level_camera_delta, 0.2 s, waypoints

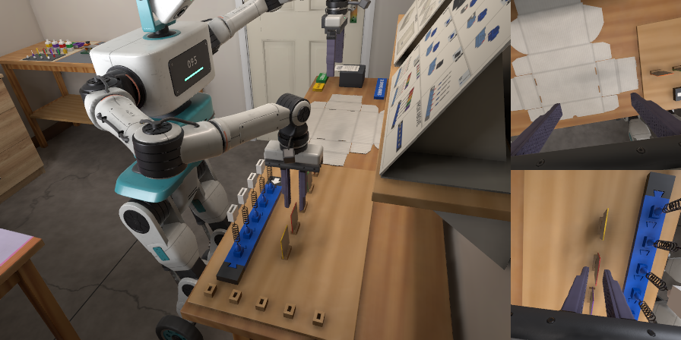R 53 597 717, 0 100 0, -94 0 34, 26. L 232 417 1199, 0 100 0, -37 0 -93, 128. Base. Camera 700, -5 56 83, 100 8 0

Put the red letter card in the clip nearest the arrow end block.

R500539500500501500500 L500500500 B500500499
